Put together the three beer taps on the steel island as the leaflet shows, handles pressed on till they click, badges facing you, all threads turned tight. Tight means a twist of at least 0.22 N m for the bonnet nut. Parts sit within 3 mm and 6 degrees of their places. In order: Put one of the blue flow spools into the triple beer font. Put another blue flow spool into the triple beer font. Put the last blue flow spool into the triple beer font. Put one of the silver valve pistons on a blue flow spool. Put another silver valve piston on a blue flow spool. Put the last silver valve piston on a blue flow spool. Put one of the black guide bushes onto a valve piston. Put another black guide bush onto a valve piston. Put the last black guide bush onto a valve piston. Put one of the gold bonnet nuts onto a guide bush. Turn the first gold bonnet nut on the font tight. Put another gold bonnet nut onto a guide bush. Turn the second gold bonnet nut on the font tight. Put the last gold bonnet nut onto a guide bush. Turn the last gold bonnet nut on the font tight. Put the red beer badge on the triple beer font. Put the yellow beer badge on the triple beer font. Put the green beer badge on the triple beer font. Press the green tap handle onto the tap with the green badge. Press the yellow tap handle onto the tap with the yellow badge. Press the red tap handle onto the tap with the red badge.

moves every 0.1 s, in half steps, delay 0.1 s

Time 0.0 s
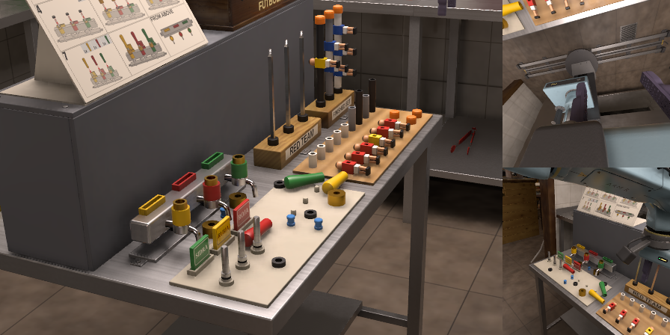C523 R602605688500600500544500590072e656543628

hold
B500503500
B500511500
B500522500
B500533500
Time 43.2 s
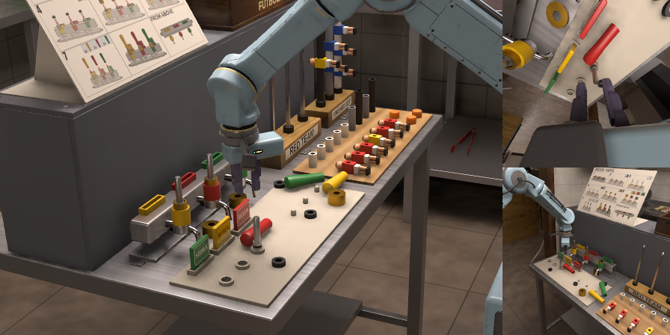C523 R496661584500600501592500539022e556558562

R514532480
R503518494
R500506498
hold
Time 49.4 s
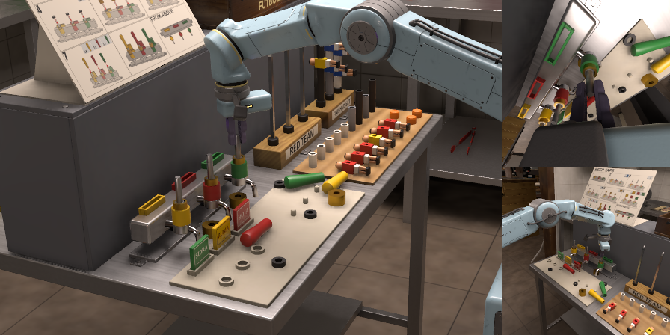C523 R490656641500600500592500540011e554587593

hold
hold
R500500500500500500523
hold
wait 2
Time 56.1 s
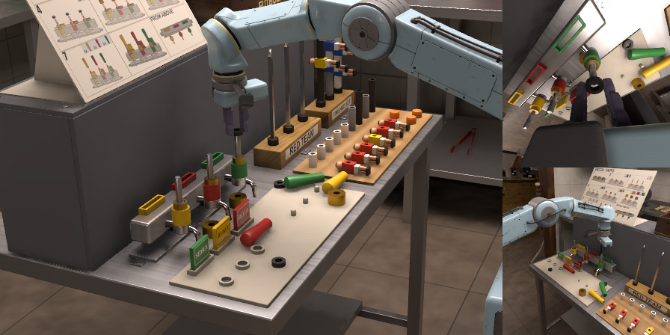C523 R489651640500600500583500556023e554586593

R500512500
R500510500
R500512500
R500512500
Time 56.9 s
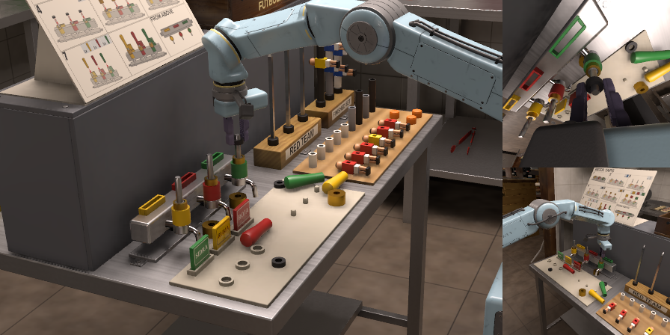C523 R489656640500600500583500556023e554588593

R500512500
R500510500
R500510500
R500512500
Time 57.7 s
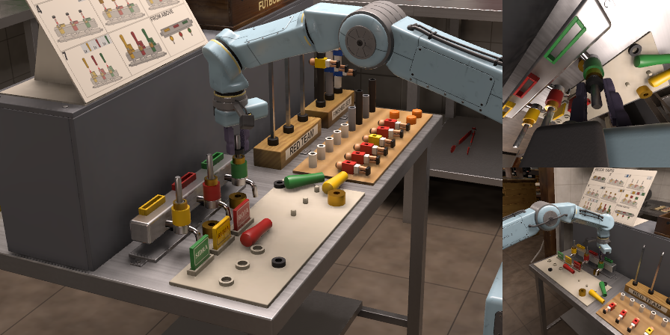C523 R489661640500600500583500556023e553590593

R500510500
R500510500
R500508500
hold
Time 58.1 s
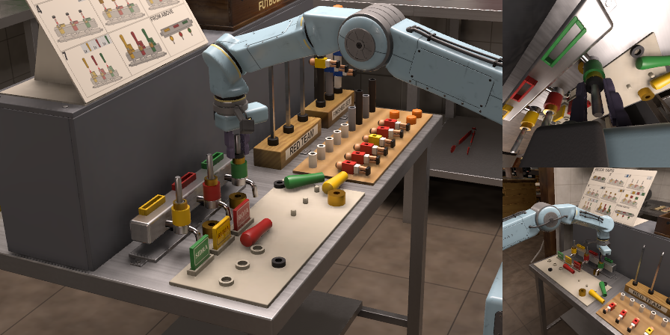C523 R489663640500600500583500555023e553591594

R500500500
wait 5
R500500500500500500511
hold
hold
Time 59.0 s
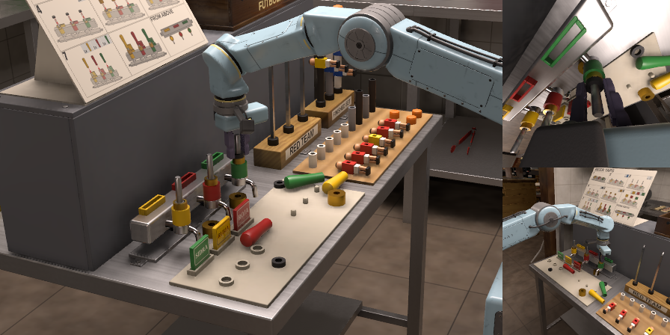C523 R489663640500600500583500556029e553591594

hold
R498494500
R498480500
R498460498
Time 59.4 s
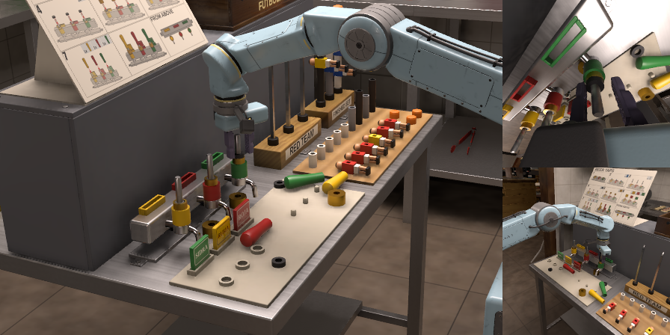C523 R488662640500600500583500556034e553590593

R498440498
R504432503500496500500
R521440510500486500500
R535464518500478500500
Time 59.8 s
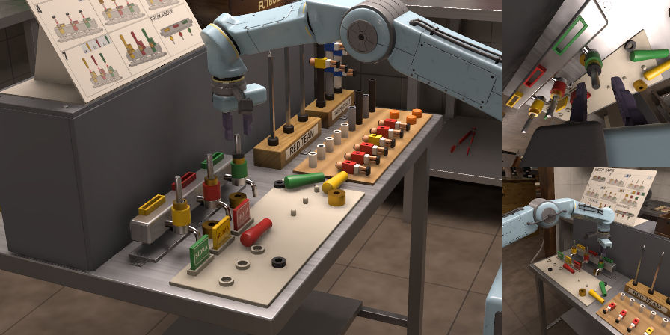C523 R489649640500600500582500558034e555584593

R547498522500470500500
R550526525498466498500
R552540525500464498500
R550550525500466500500
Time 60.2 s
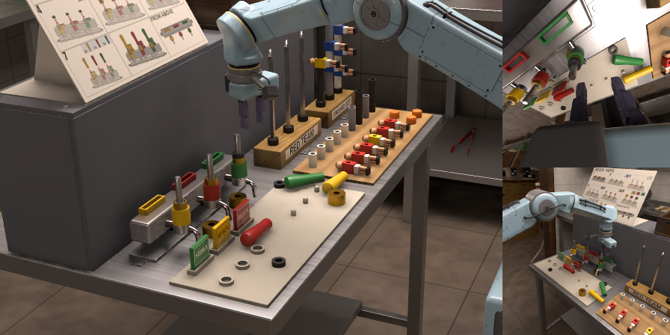C523 R499650645500600500566500575034e562577596

R549562523500468500500
R543572522500472500500
R530578513500480500500
R517570507500490500500
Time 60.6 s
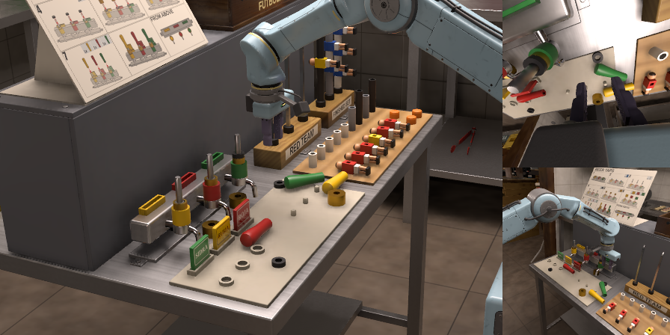C523 R509664649500600500548500588034e565579602

R508554503500496500500
R502532502
R500514500
hold
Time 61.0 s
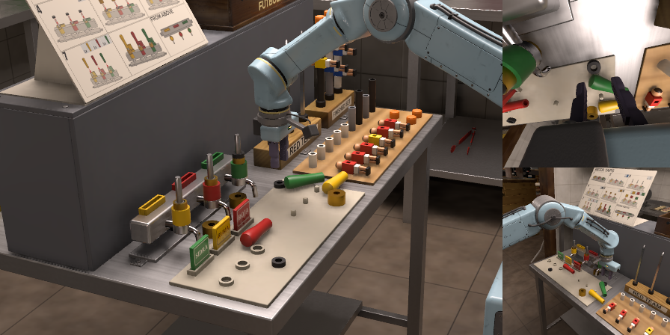C523 R510674650500600500545500589034e565583604

hold
R500514500
R498528500
R498540498
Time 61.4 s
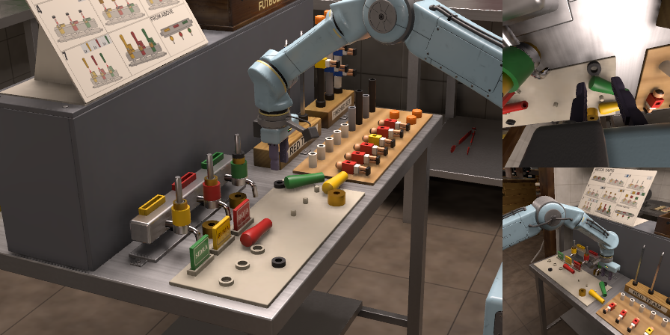C523 R510676650500600500545500589034e564585604

R500544498
R500540500
R500528500
R500512500
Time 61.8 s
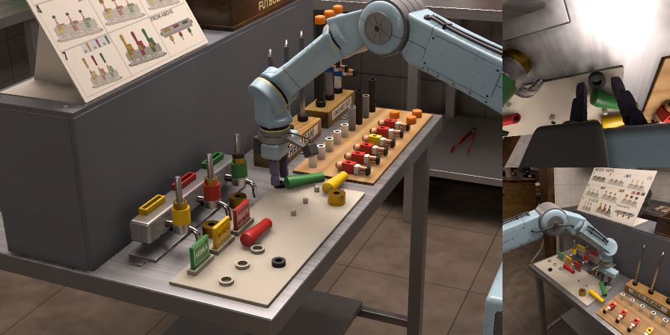C523 R510685650500600500545500589034e563590605

R500504500500498500500
hold
hold
R502498502500500500485
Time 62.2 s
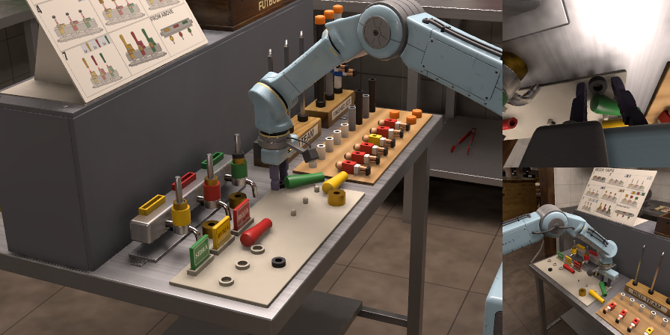C523 R510686650500600500544500590034e563590606

R503500505
R501500504
hold
hold
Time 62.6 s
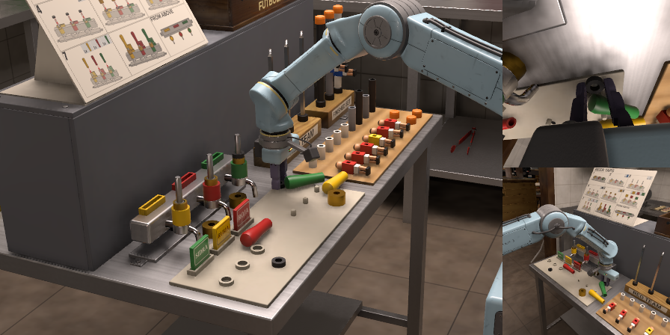C523 R510685650500600500545500590024e563591606

R500500500500500500493
R500500500500500500504
hold
hold
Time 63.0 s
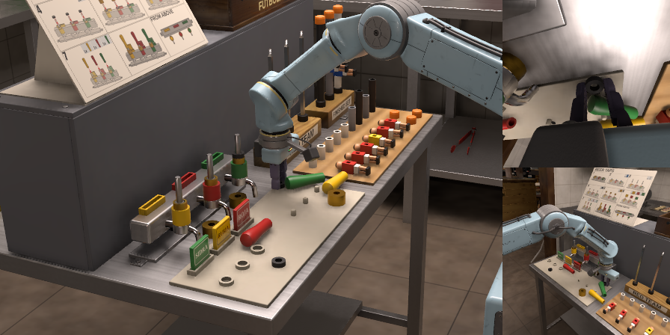C523 R510685650500600500544500590024e563591606

hold
R500484500
R500466498
R499438492
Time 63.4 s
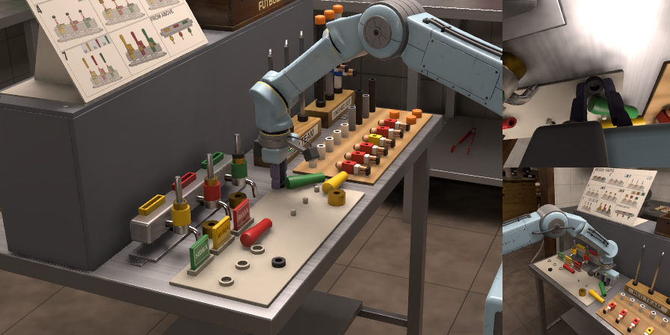C523 R510683650500600500545500590024e564588605

R495420481
R489416456
R483428432
R476442419
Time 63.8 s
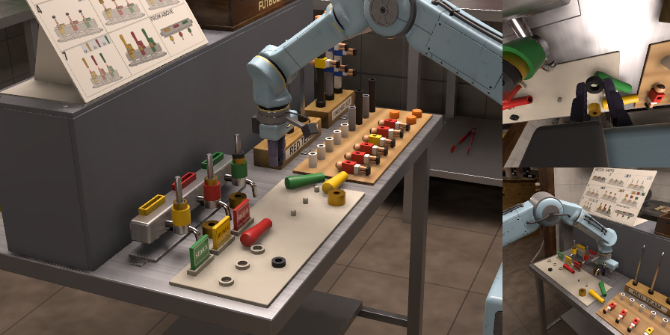C523 R509667643500600500544500590024e565574598

R466448415
R453452423
R439454430
R427458441500502500500
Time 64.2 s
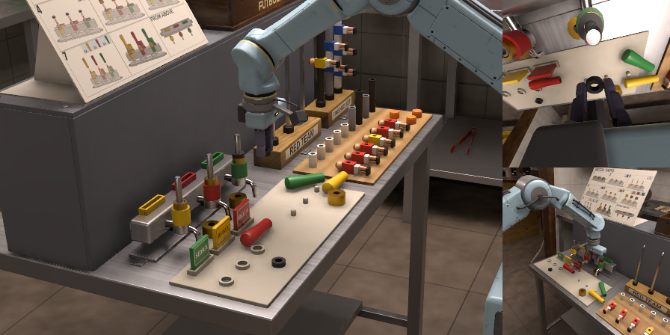C523 R500656626500600500544500590024e561567587

R418458449
R416462457500500500500
R421468462
R446488472
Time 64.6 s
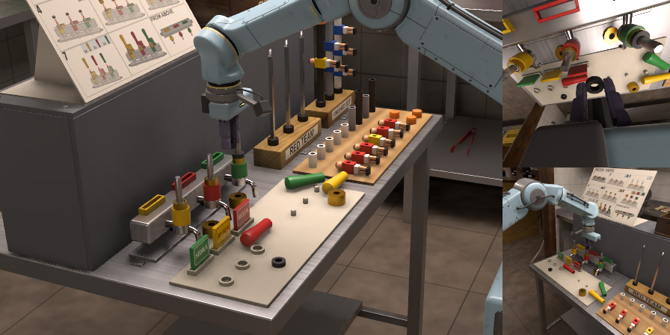C523 R483647615500600500545500589024e552576580

R470506485
R489508496
hold
hold
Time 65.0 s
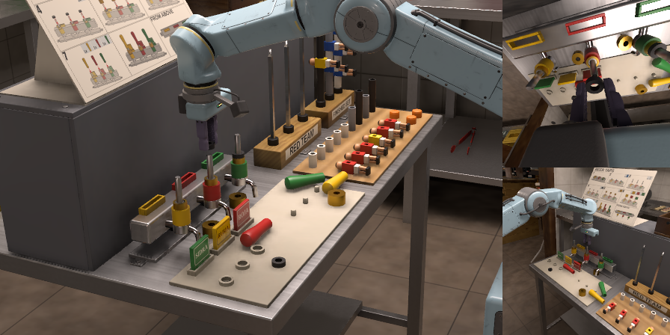C523 R477647612500600500545500589024e549580579

hold
R502506502
R502510502
R502512502
R500512500
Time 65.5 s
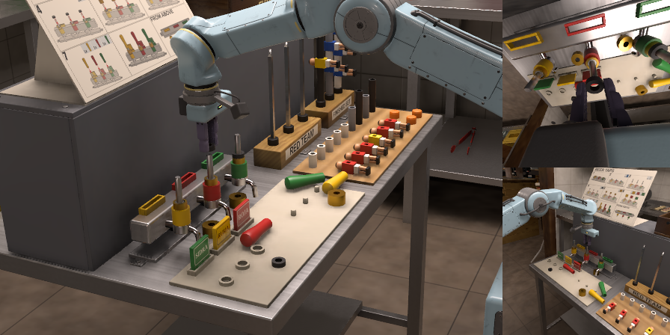C523 R477648613500600500545500589024e549580579

R500512500
R500510500
R500510500
R500512500
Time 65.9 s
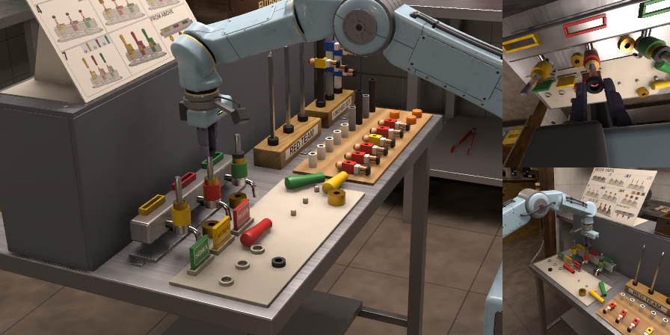C523 R477651613500600500545500589024e549581580

R500512500
R500512500
R500512500
R500512500
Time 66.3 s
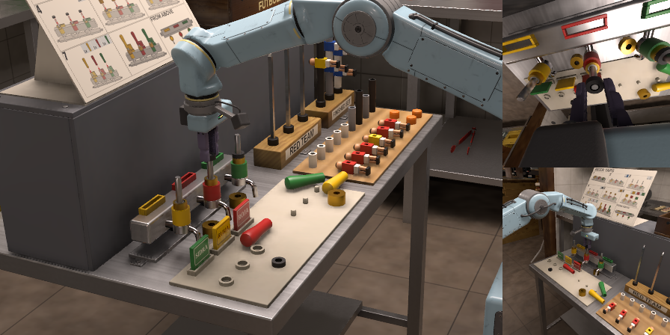C523 R477653613500600500545500589024e549582580

R500512500
R500512500
R500512500
R500510500
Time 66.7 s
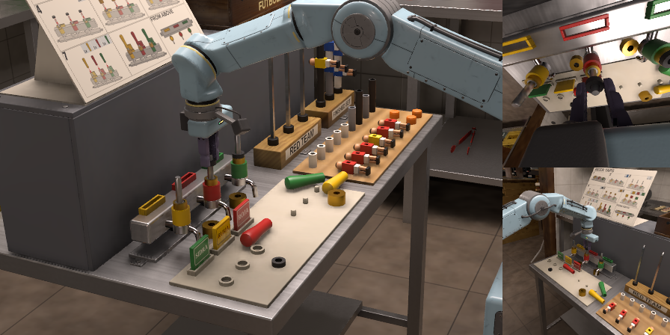C523 R477656613500600500545500589024e548583580

R500510500
R500510500
R500510500
R500512500
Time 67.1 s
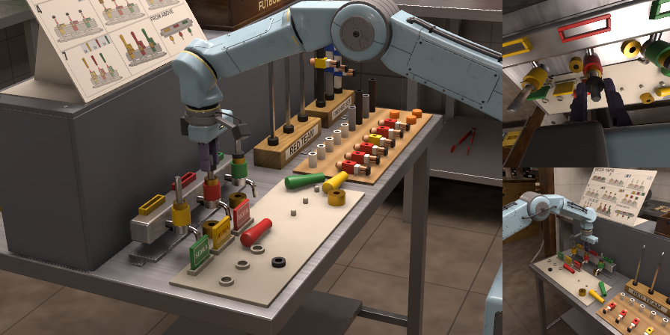C523 R477658613500600500545500589024e548584580

R500512498
R500512498
R500512500
R500512500
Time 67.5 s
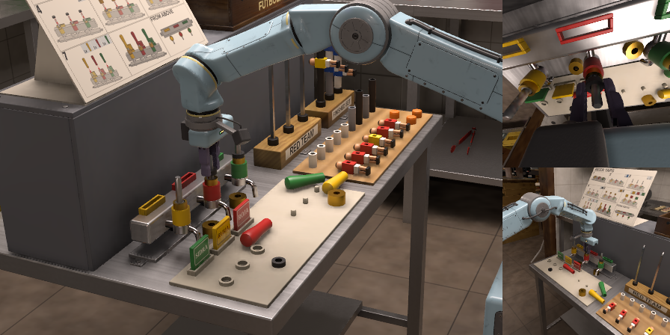C523 R477661613500600500545500589024e548585580

R500512500
R500508500
hold
hold
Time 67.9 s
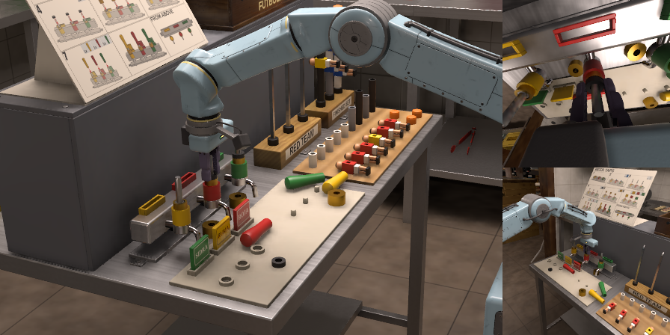C523 R477663613500600500545500589024e547586581

R500502500500500500510
hold
hold
hold
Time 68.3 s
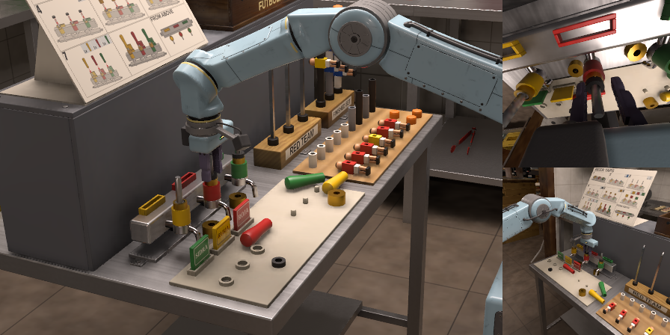C523 R477663613500600500545500589034e547586581

R498496500
R498486498
R499470496
R498448498
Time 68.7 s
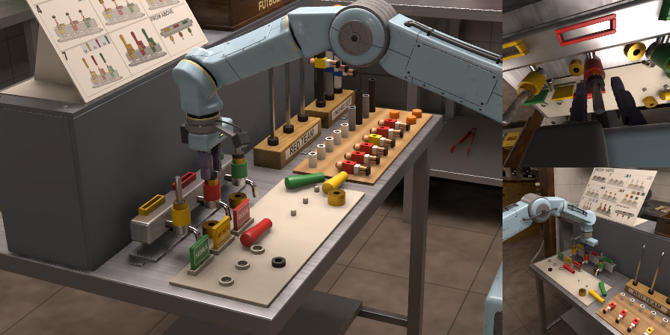C523 R477660612500600500545500589034e548584580

R503438494
R519454473
R535482449
R544512435
